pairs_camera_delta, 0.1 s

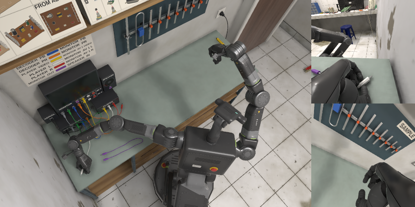R 327 -254 1352, -6 44 89, -36 -84 39, 8, tips 18 31 106, 18 64 108, 7 43 74, -10 40 66, -22 39 60. L -480 447 1544, -29 77 57, -87 -46 17, 8, tips 18 -31 106, 18 -63 107, 6 -43 74, -10 -40 66, -22 -39 60. Base. Camera 1604, 6 -44 -89

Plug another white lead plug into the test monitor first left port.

R: position x=+0 y=+0 z=+0 rotation rx=-0.1 ry=-0.1 rz=+0.0 grip=+1 thumb thumb_x=+0 thumb_y=+0 thumb_z=+0 index index_x=+0 index_y=+0 index_z=+0 middle middle_x=+0 middle_y=+0 middle_z=+0 ring ring_x=+0 ring_y=+0 ring_z=+0 little little_x=+0 little_y=+0 little_z=+0 | L: position x=+1 y=+0 z=+1 grip=+1 thumb thumb_x=-1 thumb_y=+0 thumb_z=+0 index index_x=-1 index_y=+0 index_z=+0 middle middle_x=+0 middle_y=+0 middle_z=+1 ring ring_x=+0 ring_y=+0 ring_z=-1 little little_x=+1 little_y=+0 little_z=+0 | base forward=+0 left=+0 turn_left=+0.0
